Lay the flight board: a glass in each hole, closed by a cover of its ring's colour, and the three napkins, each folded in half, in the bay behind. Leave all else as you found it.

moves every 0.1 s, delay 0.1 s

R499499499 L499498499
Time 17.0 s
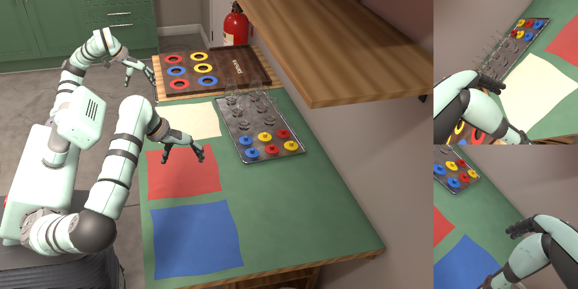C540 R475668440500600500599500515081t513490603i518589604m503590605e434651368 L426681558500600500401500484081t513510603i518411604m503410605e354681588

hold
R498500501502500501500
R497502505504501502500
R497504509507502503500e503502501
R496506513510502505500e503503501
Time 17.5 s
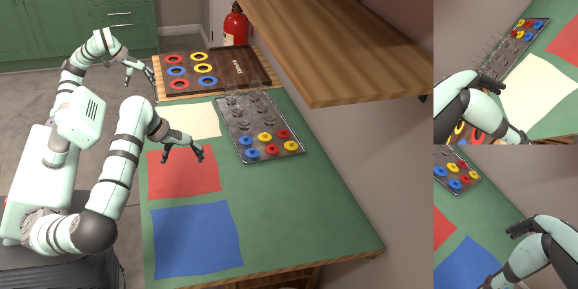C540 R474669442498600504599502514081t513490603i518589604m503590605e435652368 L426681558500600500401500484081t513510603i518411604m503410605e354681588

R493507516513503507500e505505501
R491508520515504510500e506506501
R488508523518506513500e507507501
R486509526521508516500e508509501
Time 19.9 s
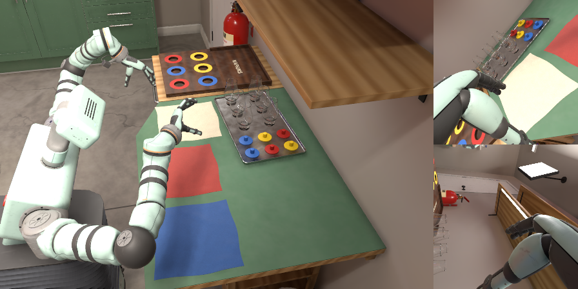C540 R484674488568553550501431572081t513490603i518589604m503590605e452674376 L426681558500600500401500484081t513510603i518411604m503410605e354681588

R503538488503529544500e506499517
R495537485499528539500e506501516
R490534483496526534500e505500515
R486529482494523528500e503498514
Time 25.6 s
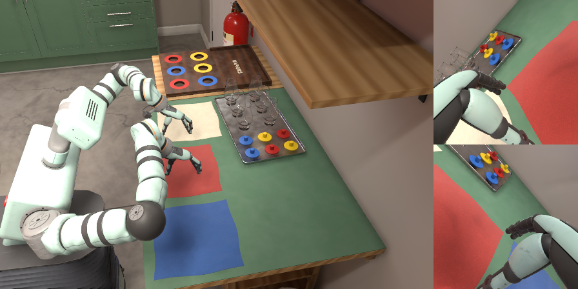C540 R471708468499600500599501515081t513490603i518589604m503590605e455672390 L462708519498600497401498485081t513510603i518411604m503410605e404683580

L500497495503500498500e503492494
L499498497e503496496
L499498498501500500500
hold
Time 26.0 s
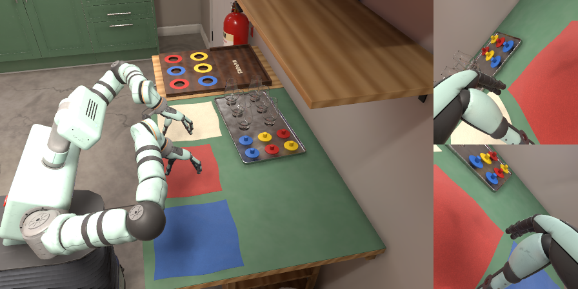C540 R471708468500600500599501515081t513490603i518589604m503590605e455672390 L462708517500600500401500484081t513510603i518411604m503410605e404680578

hold
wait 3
L499498499
L499497498
hold
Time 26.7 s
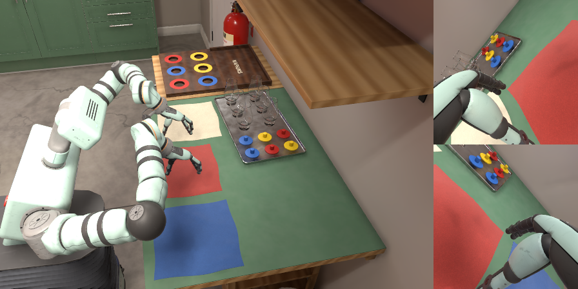C540 R471708468500600500599501515081t513490603i518589604m503590605e455671390 L462708517500600500401500484081t513510603i518411604m503410605e405680578

hold
R499504499t500501500i500499500m500499500 L498504500t500499500i500501500m500501500
R499510499t500504501i500497501 L498510500t500496501i500503501
R499513500t500518504i500488503m500493501 L499512499t500482504i500512503m500507501
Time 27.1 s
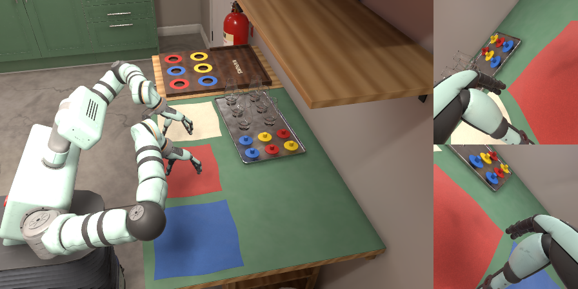C540 R471709468500600500599500516081t513490603i518588605m503589605e456673390 L462710517500600500401500484081t513510603i518412605m503411605e404681579

R499513500t500507501i500494501m500495500 L499513498t500493501i500506501m500505500
R498513499t500504500i500496500m500496500 L499512499t500496500i500504500m500504500
R499512499t500498499i500500499m500496500 L499512499t500502499i500500499m500504500
R499512499t500499499i500498499m500496500 L498512499t500501499i500502499m500504500
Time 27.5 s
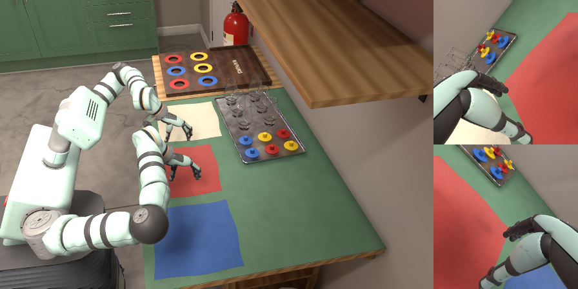C540 R471716468500600500599500516071t513499605i518580606m503584605e457676390 L462716517500600500401500484071t513501605i518420606m504416605e405683579

R499512499t500502499i500497500m500496500 L499512499t500498499i500503500m500504500
R499509499t500505499i500496500m500496500 L499509499t500495499i500504500m500504500
R499506499t500502499i500495500m500495500 L499506499t500498499i500505500m500505500
R499505499t500503500 L499505500t500497500m500505500
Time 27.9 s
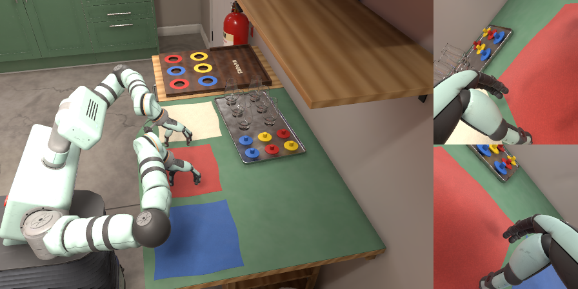C540 R471721468500600500599501516063t513502605i518577606m504579606e458679390 L462721517500600500401500484063t513498605i518423606m504421606e405685580

R499505500t500504500i500496500m500495500 L499505499t500496500i500504500m500505500
R499505500t500505500i500497500m500495500 L499505499t500495500i500503500m500505500
R499505499t500510500i500494500m500497500 L499504499t500490500i500506500m500503500
Rt501522498i500485499m500493499 L499502499t500499500i500501500
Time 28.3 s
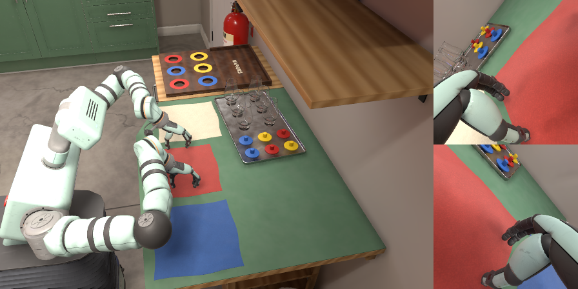C540 R471724468500600500599500515053t513506605i518572605m504573606e458681390 L462724517500600500401500484053t513494605i518428605m504428606e405687580

Rt500503500i500498500m500498500 Lt500493500i500505500m500504500
Rt500494500i500505500m500501500 Lt500502500i500498500m500501500
Rm500502500 Lt500502500
hold
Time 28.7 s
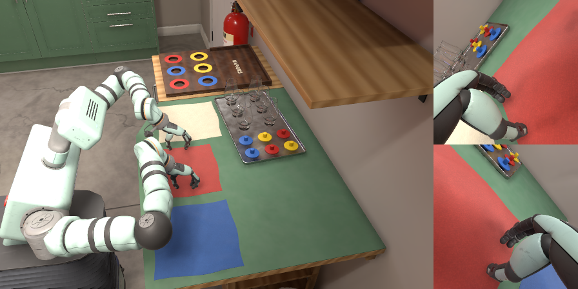C540 R471725468500600500599500515045t513512605i518569605m504571605e458681390 L462725517500600500401500484046t513489605i518431606m504430606e405687580

Li500499500
R499500499 L499499499
R499501499t500499500 L499501499
R499503499 L499503500
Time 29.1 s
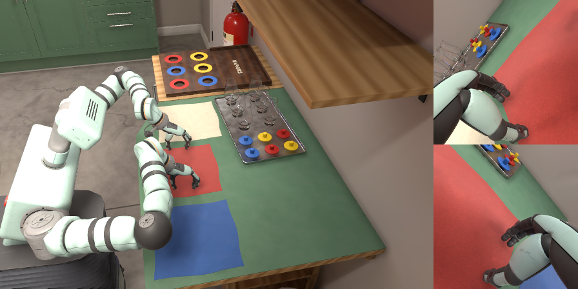C540 R471725468500600500599500515050t513508605i518571605m504571605e458681390 L462725517500600500401500484050t513492605i518429606m504429606e405687580

R499504500 L499503500
R499503500 L499503499
R499503499 L499503499
R499502499 L499502499
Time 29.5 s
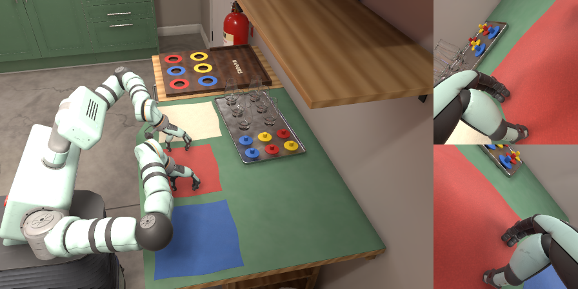C540 R471727468500600500599500515051t513508605i518571605m504571605e459682390 L462727517500600500401500484050t513492605i518429606m504429606e405688580

hold
Lm500499500
R499500499
hold
Rt500504500i500498500m500499500 Lt500497500i500501500m500501500
Rt501515499i500490500m500495500 Lt501486498i500509499m500505499
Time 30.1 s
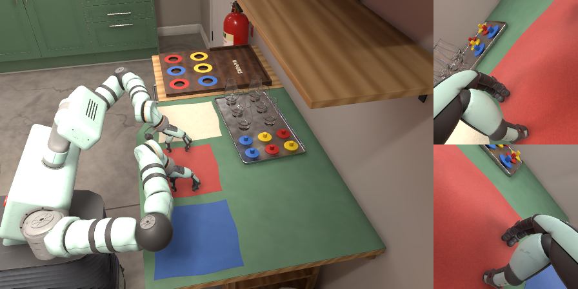C540 R471728468500600500599500516051t513508605i518571605m504571605e459683390 L462728517500600500401500484050t513492605i518429606m504429605e405688580

Rt501526495i500483498m500491499 Lt501476496i500515498m500508499
Rt502526494i499482497m500490499 Lt502474494i500517497m500510498
Ri499484497m500490499 Lt501483496i500513498m500509499
Rt499483503i500508501m500504501 Lt499516502i500492501m500497501
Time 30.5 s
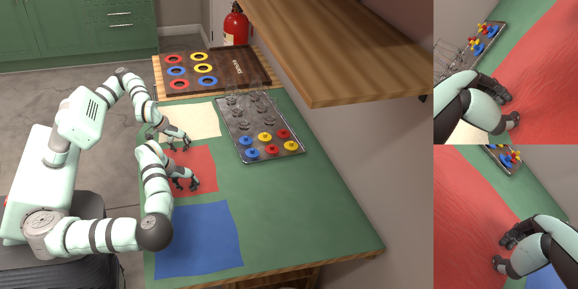C540 R471728468500600500599500515012t515534600i517554603m504562604e459683390 L462728517500600500401500484012t514467600i518445603m504439603e405688580

Lt498522504m500493502
Ri501512502m500507502 Lm500492502
Ri501507501m500506501 Li500493501m499494501
Ri500505500 Li500498500
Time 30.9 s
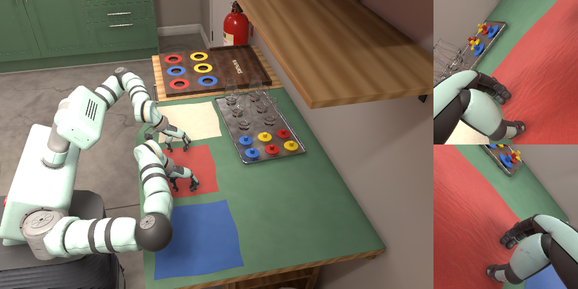C540 R470727468500600500599500516039t513513604i518565605m504566605e459683390 L462728517500600500401500484042t512487604i518433605m504434605e405688580

R500499499i500505500
Rt500499500m499504501 Lm500496501
Rm499503501 Li500500501
Ri500499500
